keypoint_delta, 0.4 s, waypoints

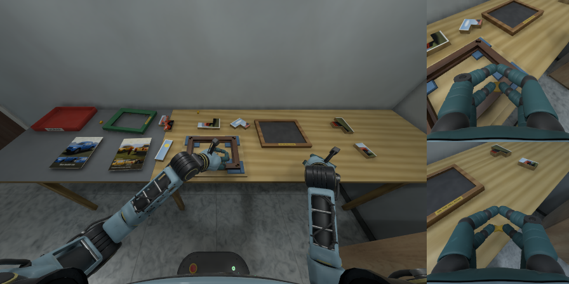R 438 499 329, 59 56 58, 71 -1 -71, 0, tips 19 -5 130, 19 8 131, -19 16 131, -19 -13 131. L 41 491 359, 57 58 58, 71 0 -70, 0, tips 19 5 130, 19 -8 130, -19 -11 131, -19 9 131. Base. Head 0 48. Camera 592, 0 74 67, 100 0 0

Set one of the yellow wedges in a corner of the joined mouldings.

R500501500499500500499500500t500502499i500497498m500494498r500506497 L553524483500500500500500500t500499499i500503498m500505498r500495498 B500499500 E501500
